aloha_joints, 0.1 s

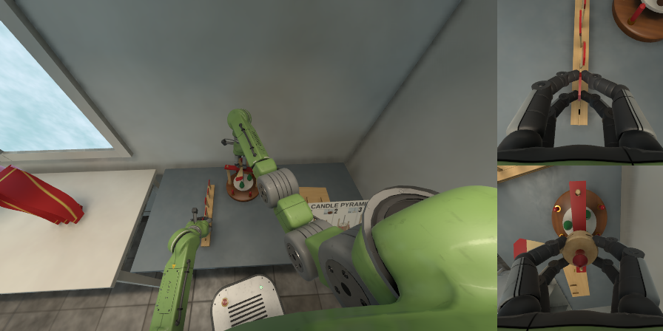R joints -4 23 55 25 45 -128 76, 626 -162 231, 0 -2 -100, 90 -44 1, 34, tips 18 -26 145, 18 25 145, -18 25 146, -18 -24 145. L joints -18 -42 42 95 17 -70 113, 439 90 93, 55 -15 -82, -25 -97 1, 0, tips 18 7 146, 18 -7 146, -18 -7 146, -18 6 146. Torso joints 821. Base. Camera 106 -24 862, 60 -20 -78, -31 -95 0
[-0.315, -0.734, 0.727, 1.650, 0.296, -1.213, 1.980, 0.00, 0.018, 0.007, 0.146, 0.018, -0.007, 0.146, -0.018, -0.007, 0.146, -0.018, 0.006, 0.146, -0.075, 0.405, 0.953, 0.434, 0.779, -2.238, 1.329, 0.27, 0.018, -0.026, 0.145, 0.018, 0.025, 0.145, -0.018, 0.025, 0.146, -0.018, -0.024, 0.145, 0.821, 0.000, 0.000, 0.000]

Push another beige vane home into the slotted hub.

[-0.312, -0.749, 0.789, 1.684, 0.370, -1.292, 2.062, 0.00, 0.018, -0.007, 0.139, 0.018, 0.013, 0.135, -0.018, 0.013, 0.135, -0.018, -0.014, 0.135, -0.075, 0.405, 0.953, 0.433, 0.780, -2.238, 1.329, 0.15, 0.018, -0.002, 0.136, 0.021, -0.010, 0.128, -0.015, -0.010, 0.131, -0.015, 0.011, 0.127, 0.821, 0.000, 0.000, 0.000]
